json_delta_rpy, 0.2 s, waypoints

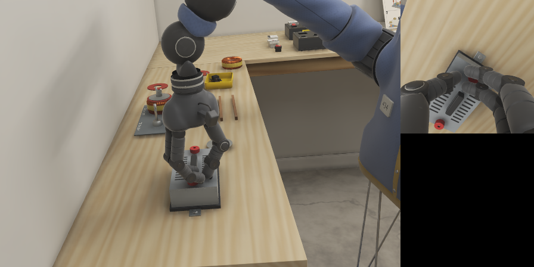R 671 147 71, -1 0 -100, 94 33 -1, 1, tips 0 -21 175, 15 4 171, -15 1 170. Camera 746 915 494, -10 -91 -40, -98 15 -9

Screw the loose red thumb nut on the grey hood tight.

{"arm": {"position": {"x": 5.6, "y": 3.0, "z": -3.8}, "rotation": {"roll": 0.2, "pitch": -0.5, "yaw": 0.0}, "grip": 0.29, "thumb": {"thumb_x": 0.0, "thumb_y": -7.0, "thumb_z": 2.0}, "index": {"index_x": 0.0, "index_y": 35.0, "index_z": 10.0}, "middle": {"middle_x": 0.0, "middle_y": 41.0, "middle_z": 11.0}}}
